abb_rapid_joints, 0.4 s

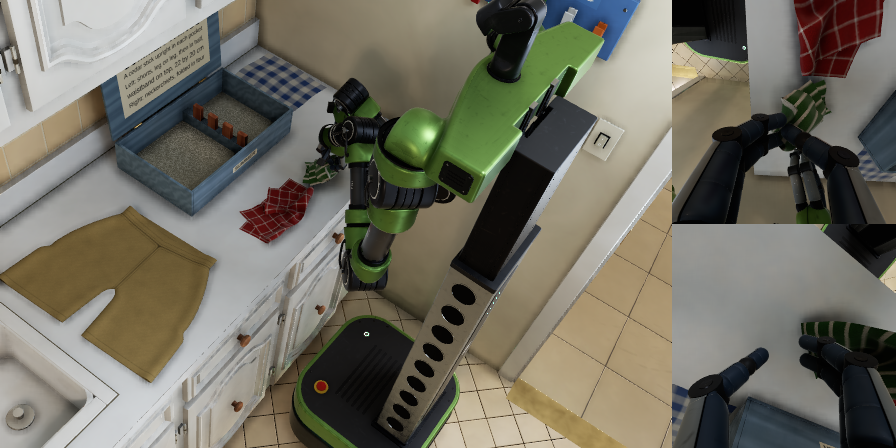R joints -11 0 120 146 98 50, 472 -209 74, -1 1 -100, -63 78 1, 33, tips 0 -26 145, 12 24 147, -12 24 147. L joints -46 0 129 -23 -90 -132, 395 -69 130, 6 -26 -96, 100 9 3, 0, tips 0 5 143, 12 -6 145, -12 -5 145. Torso joints 667. Base. Camera -259 1169 1539, 28 -58 -77, -79 -59 15
T_ROB_R: MoveAbsJ [-10.6,0.4,120.1,145.8,97.8,49.9], vmax, fine, tool0;
T_ROB_R: g_MoveTo 33.0;
T_ROB_R: Set_thumb [0.0,-25.6,145.2];
T_ROB_R: Set_index [11.5,24.5,146.6];
T_ROB_R: Set_middle [-11.5,24.4,146.7];
T_ROB_L: MoveAbsJ [-45.7,0.5,128.5,-22.8,-89.9,-131.9], vmax, fine, tool0;
T_ROB_L: g_MoveTo 0.0;
T_ROB_L: Set_thumb [0.0,5.4,142.6];
T_ROB_L: Set_index [11.5,-5.7,145.0];
T_ROB_L: Set_middle [-11.5,-4.9,145.0];
Set_torso [666.5];
Set_base [0.0,0.0,0.0];

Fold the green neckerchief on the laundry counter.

T_ROB_R: MoveAbsJ [-10.3,-6.4,125.3,154.2,88.4,37.0], vmax, fine, tool0;
T_ROB_R: g_MoveTo 32.6;
T_ROB_R: Set_thumb [0.0,-26.2,145.3];
T_ROB_R: Set_index [11.5,24.5,146.7];
T_ROB_R: Set_middle [-11.5,23.5,146.7];
T_ROB_L: MoveAbsJ [-44.8,0.0,129.1,-20.8,-88.7,-132.6], vmax, fine, tool0;
T_ROB_L: Set_thumb [0.0,-7.0,136.7];
T_ROB_L: Set_index [11.5,5.2,140.0];
T_ROB_L: Set_middle [-11.5,6.2,140.2];
